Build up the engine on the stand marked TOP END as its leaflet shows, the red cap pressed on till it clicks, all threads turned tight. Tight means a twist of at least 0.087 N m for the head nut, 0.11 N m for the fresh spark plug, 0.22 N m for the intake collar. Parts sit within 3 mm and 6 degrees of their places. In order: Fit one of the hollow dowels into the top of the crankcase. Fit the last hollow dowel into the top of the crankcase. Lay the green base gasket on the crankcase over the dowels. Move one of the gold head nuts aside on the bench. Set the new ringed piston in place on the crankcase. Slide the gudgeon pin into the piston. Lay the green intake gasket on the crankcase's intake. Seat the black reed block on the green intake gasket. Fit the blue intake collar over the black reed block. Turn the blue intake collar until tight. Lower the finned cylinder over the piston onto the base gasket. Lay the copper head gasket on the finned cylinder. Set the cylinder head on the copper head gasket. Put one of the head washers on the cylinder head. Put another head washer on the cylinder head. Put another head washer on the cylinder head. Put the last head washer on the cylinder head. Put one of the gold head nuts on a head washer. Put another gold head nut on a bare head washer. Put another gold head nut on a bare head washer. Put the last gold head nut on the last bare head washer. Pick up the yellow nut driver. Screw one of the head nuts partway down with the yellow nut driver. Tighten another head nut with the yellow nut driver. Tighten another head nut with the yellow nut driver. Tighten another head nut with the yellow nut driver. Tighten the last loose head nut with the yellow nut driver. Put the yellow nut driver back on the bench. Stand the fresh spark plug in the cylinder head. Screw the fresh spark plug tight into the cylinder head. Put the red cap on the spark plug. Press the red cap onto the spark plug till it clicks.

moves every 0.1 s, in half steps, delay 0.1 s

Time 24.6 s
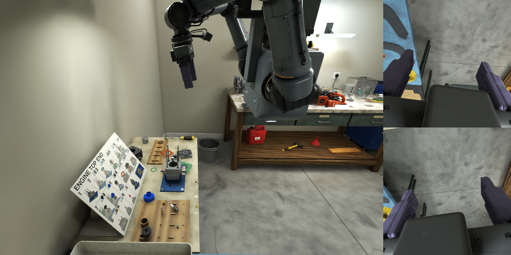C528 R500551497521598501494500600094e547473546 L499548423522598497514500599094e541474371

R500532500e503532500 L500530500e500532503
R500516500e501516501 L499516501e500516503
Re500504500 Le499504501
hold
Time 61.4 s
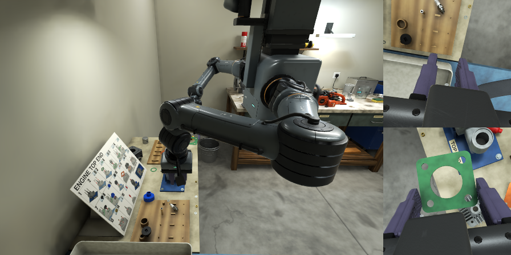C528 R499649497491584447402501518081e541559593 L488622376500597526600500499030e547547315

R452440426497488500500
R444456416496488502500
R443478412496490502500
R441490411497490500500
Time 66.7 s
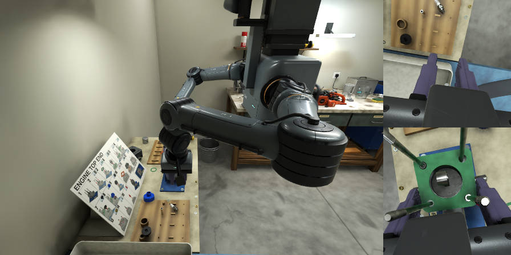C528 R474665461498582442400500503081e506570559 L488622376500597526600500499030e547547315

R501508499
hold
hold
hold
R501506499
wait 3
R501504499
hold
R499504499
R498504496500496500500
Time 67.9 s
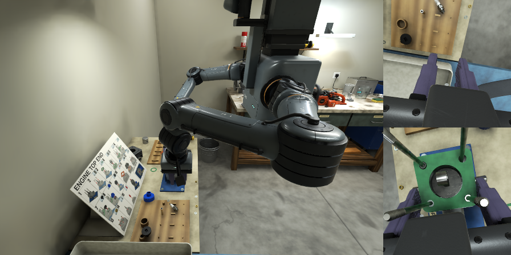C528 R474665461499582442400500502081e506570558 L488622376500597526600500499030e547547315

R500504494500494500500
R503504494500502500500
R504504496500510500500
R507506498500506500500
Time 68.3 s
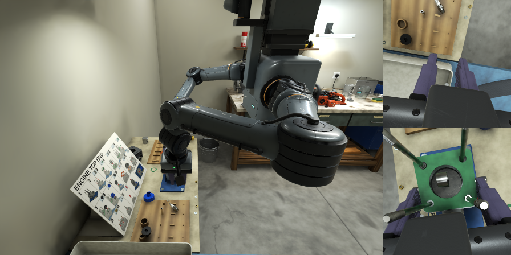C528 R474665461499582442400500502081e506570558 L488622376500597526600500499030e547547315

R506506503500496500500
R504506504500492500500
R502506504503492500500
R499506504503502500500
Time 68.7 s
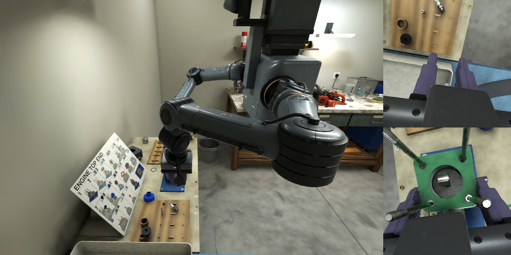C528 R475665461500581442400500500081e506570559 L488622376500597526600500499030e547547315

R499506504500510500500
R499506501500506500500
R497506497503498500500 L500500500
R499508499
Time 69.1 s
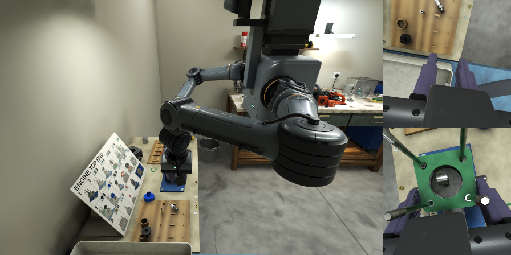C528 R474665461498582442400500503081e507570559 L488622376500597526600500499030e547547315

R501510499500498500500
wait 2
R504508498
R504506498
hold
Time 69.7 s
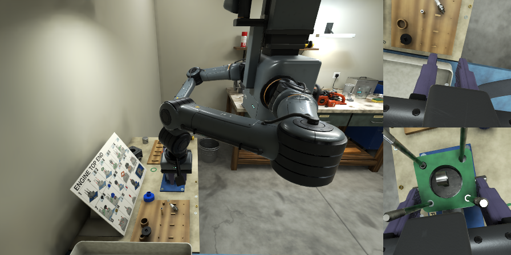C528 R474665461499582442400500502081e506570558 L488622376500597526600500499030e547547315

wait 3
R500506497
R497506497
R498506496500496500500
R500506494500494500500
R504506493500502500500
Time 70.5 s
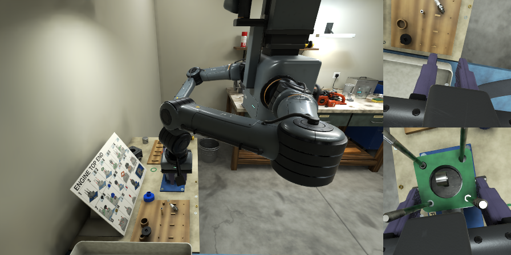C528 R474665461500582443400500500081e506570558 L488622376500597526600500499030e547547315

R507506493500510500500
R508506497
R508506500497496500500
R506506503500492500500
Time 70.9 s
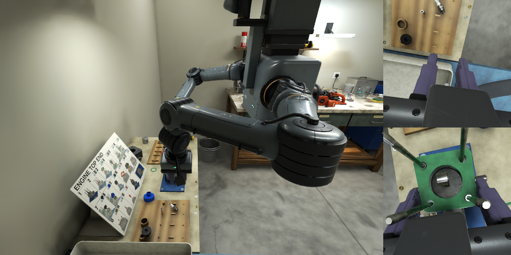C528 R474665461498582443400500504081e506571559 L488622376500597526600500499030e547547315

R502508504500492500500
R499508504500502500500
R499508504503510500500e500500500
R496508502503506500500e496500493
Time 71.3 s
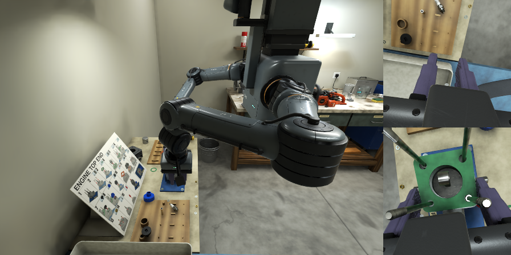C528 R475665461499581442400500501081e507571559 L488622376500597526600500499030e547547315

R496508499501498501500e496500493
R499510499500496500500
R501512499
hold
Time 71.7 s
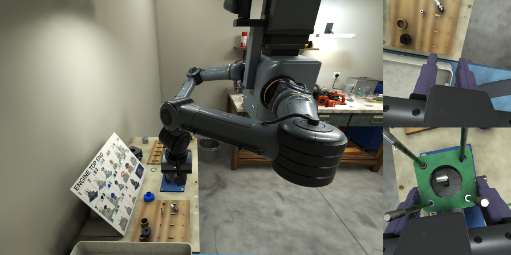C528 R474665461499582442400500502081e506570558 L488622376500597526600500499030e547547315

hold
R501508499
R501506499
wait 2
R501500499504500501500
R501496499510500501500
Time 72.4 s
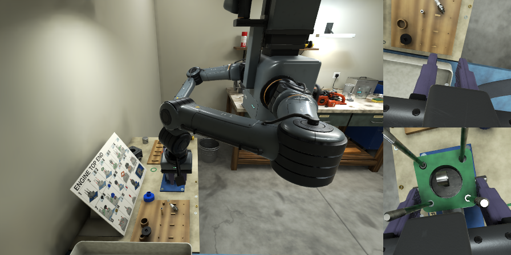C528 R474665461499582442400500501081e506570558 L488622376500597526600500499030e547547315

R501492499511498500500
R499490499511500500500
R500496500508500500500
hold
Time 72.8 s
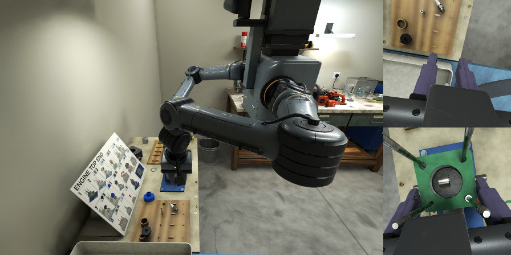C528 R475664461499586449400499501081e504567555 L488622376500597526600500499030e547547315

R500500500
hold
hold
R500504500
R500506500
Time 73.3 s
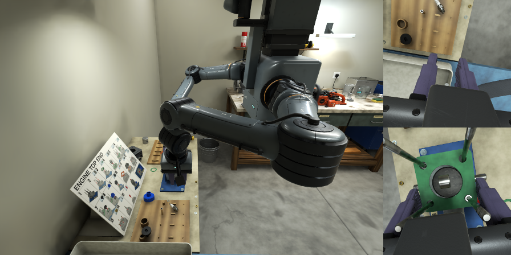C528 R475664461499587450400499501081e504567555 L488622376500597526600500499030e547547315

R500508500
R499508501
R500508500
hold
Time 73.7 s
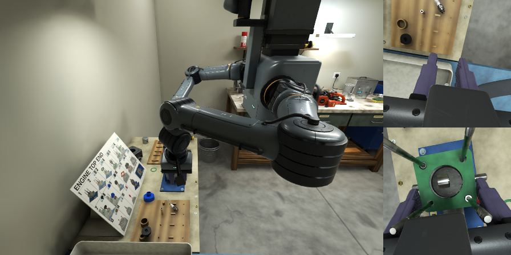C528 R474665461499587450400499501081e504568555 L488622376500597526600500499030e547547315

hold
R500502500500500500511
hold
hold
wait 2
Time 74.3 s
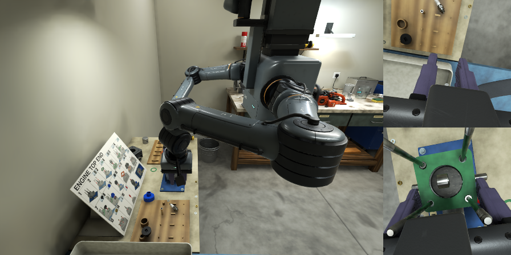C528 R474666461499587450400500501081e503568554 L488622376500597526600500499030e547547315

hold
hold
hold
R500488506
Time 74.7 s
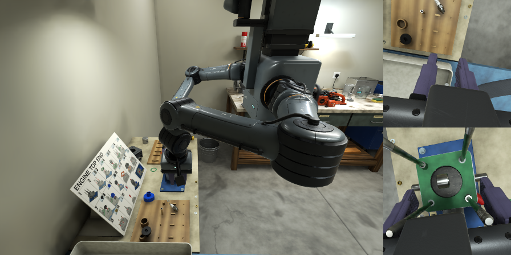C528 R474666461499587450400500501092e504568554 L488622376500597526600500499030e547547315

R499480518
R497482541497504497500
R496492562493510493500e531488554
R496500576481522479500
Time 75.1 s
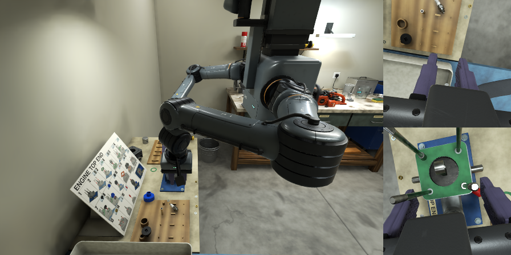C528 R474663467499586449400501503092e506566559 L488622376500597526600500499030e547547315

R495506578469538465500
R497516561461548451500
R499524538456552439500
R499528518455548432500
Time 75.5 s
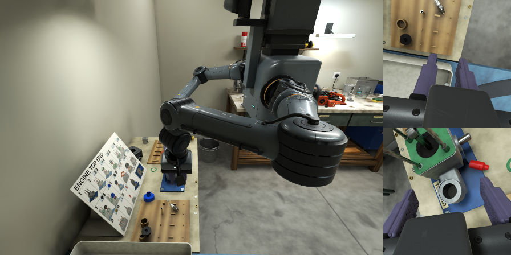C528 R473665482505570429410534528092e517571573 L488622376500597526600500499030e547547315

R499528510457544429500
R500528506459538425500
R502528504460530423500
R502524504464522430500
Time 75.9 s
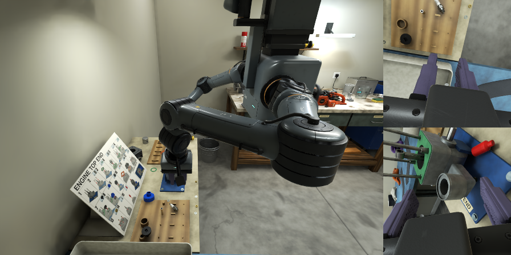C528 R473671484510540409455584531092e523588572 L488622376500597526600500499030e547547315

R502520504469514440500
R500514503478508457500
R499508501487506473500
R499502501494502486500
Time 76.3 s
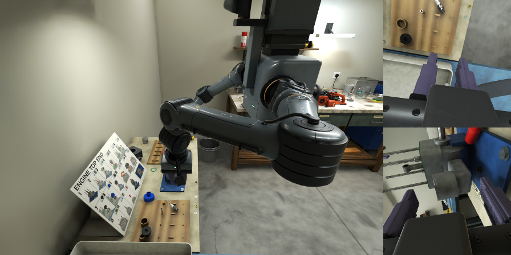C528 R473675485512516402495599515092e524601561 L488622376500597526600500499030e547547315

R501502501498500496500
hold
hold
R498502487
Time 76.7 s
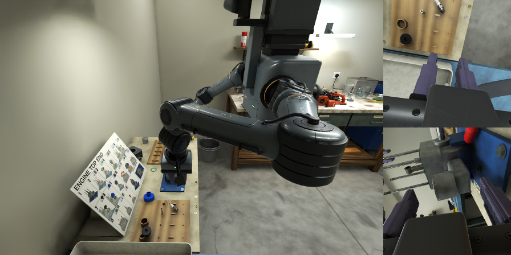C528 R473675485512514402499599513092e524603559 L488622376500597526600500499030e547547315

R499502475
R501502465
R502502466
R502502466
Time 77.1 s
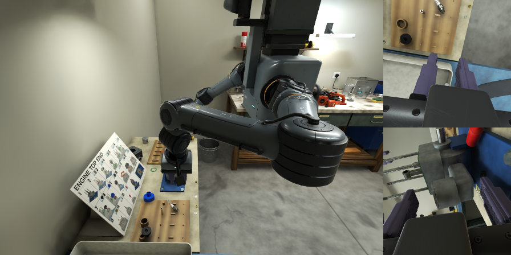C528 R473676480512514402498599514092e524604558 L488622376500597526600500499030e547547315

R503502467
R505500469
R504500473
R501506484
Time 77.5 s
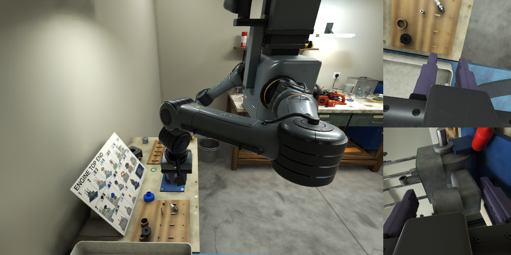C528 R474676473512514402498599514092e523606556 L488622376500597526600500499030e547547315

R500508494
R500508503
R500508508
R499506513
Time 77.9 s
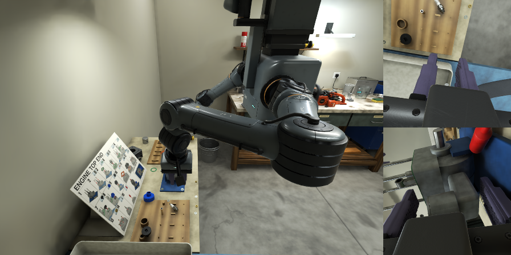C528 R474677472512514402498599513092e523607554 L488622376500597526600500499030e547547315

R498504520501500501503
R498504526
R498504528
R499504527
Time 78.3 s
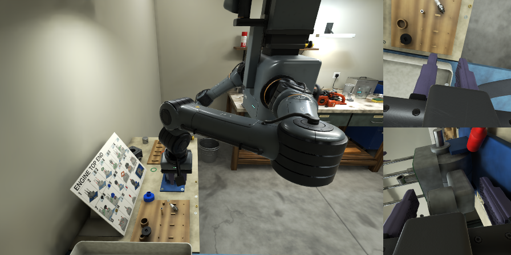C528 R473677475512513402498599513093e523606554 L488622376500597526600500499030e547547315

R498506528
R498506528
R498506528
R499506527
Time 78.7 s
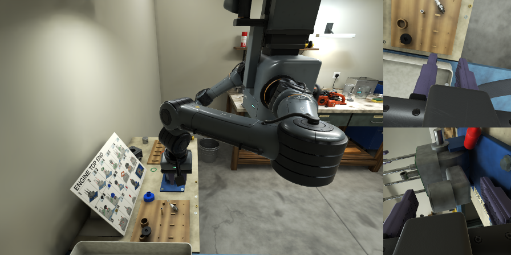C528 R473677480512513402498599513093e523605555 L488622376500597526600500499030e547547315

R499506527
R499498521
R499490516
R498482520
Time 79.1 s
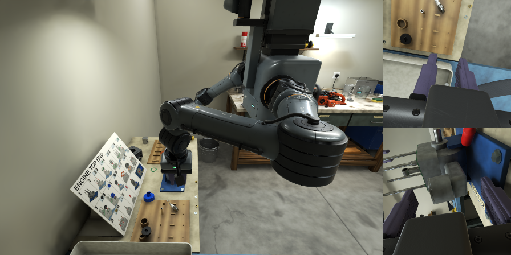C528 R473677485512513402498599513094e523604557 L488622376500597526600500499030e547547315

R495478528e505480530
R497480533
R498484528
R498490514
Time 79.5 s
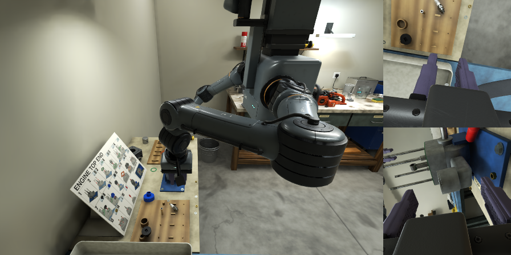C528 R472672491512514402498599514094e524600562 L488622376500597526600500499030e547547315

R499496504
hold
hold
R501498501500498511460
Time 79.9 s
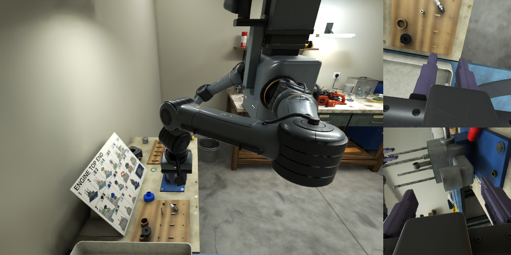C528 R472671492512514402498599514094e524599564 L488622376500597526600500499030e547547315

R503494503501498528460
R503490506501496548460
R504486507502492565460
R503482508505488582460
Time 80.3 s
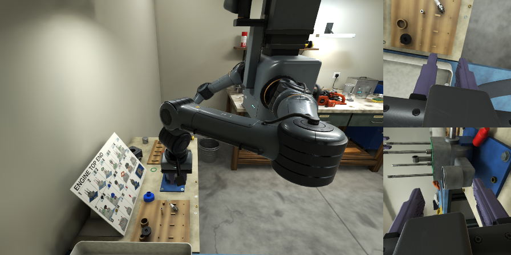C528 R472670493510518402471595514066e525597567 L488622376500597526600500499030e547547315

R504484510505486593466
R504488510505482596500
R506494508507480597500e499458524
R503498508508478596500
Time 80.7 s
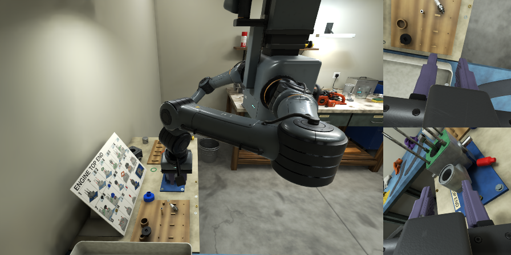C528 R473667495506527404415553510036e528589575 L488622376500597526600500499030e547547315

R503502508509476595500
R503508506511474596500
R503514506512472594500
R502522507513468593500
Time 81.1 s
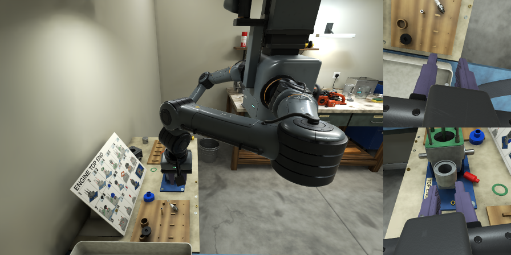C528 R474668496500537407402482493024e527582578 L488622376500597526600500499030e547547315

R502524507515466592500
R502528504515466592500e496494499
R502530504516464590500e501502501
R501530501519462590500e506506503
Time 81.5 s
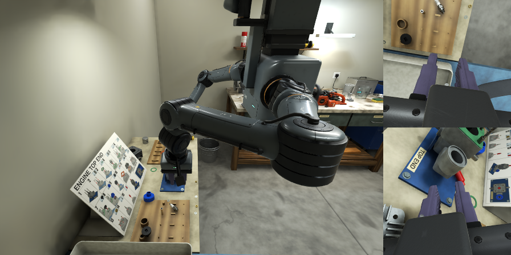C528 R474674497495545411441427466024e525578578 L488622376500597526600500499030e547547315

R500526500520460589500e504504501
R500524497522458587500e503504500
R500524492525456587500e497504497
R498522487525454587500e496504496
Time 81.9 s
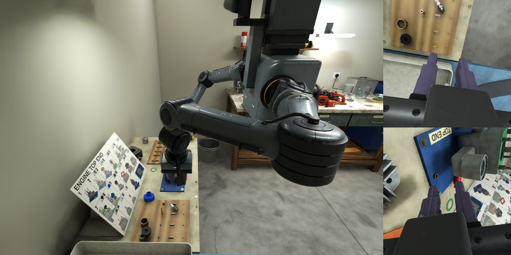C528 R474679497488553416510417446024e526579578 L488622376500597526600500499030e547547315

R497518483525452584500e498506496
R497516480527450581500e496504493
R498514479529450580500e491502492
R497512480529454571500e497508494
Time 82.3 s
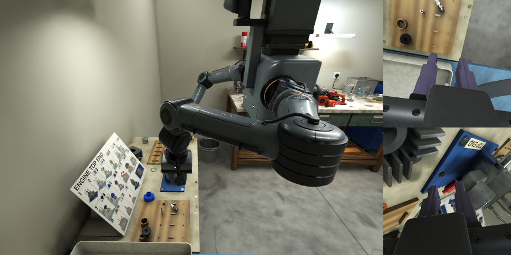C528 R474683493482560422573455449024e525581577 L488622376500597526600500499030e547547315

R497512483524460559500e494504492
R498508487518470542500e491500492
R497504492512482528500e496502496
R500502497506492514500e500502500
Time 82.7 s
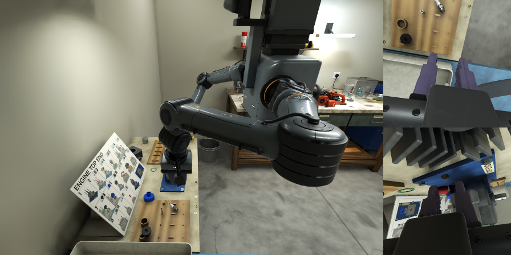C528 R473686490477564427594496467024e523581575 L488622376500597526600500499030e547547315

hold
hold
R498506493
R497512486499498499500
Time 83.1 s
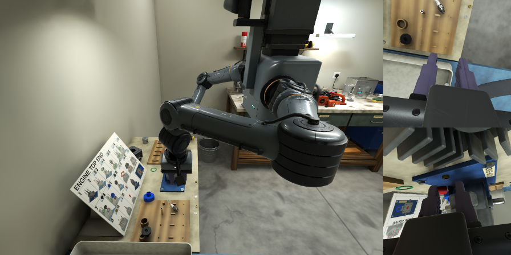C528 R473686490476564427595501469024e523581575 L488622376500597526600500499030e547547315

R495514482
R493514485
R495512487
R497508489
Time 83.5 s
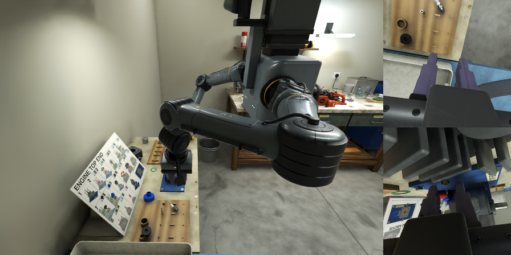C528 R472689486477564427595500470024e521584572 L488622376500597526600500499030e547547315

R497504494
R499502499
hold
R500502500500500500482
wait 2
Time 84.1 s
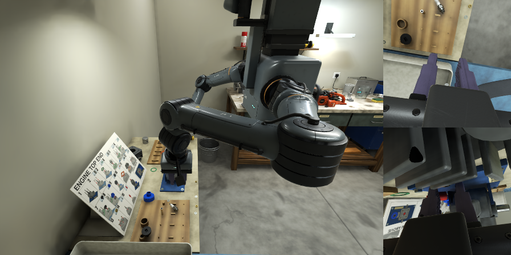C528 R471690485477564426595500470024e521585571 L488622376500597526600500499030e547547315

hold
hold
hold
hold
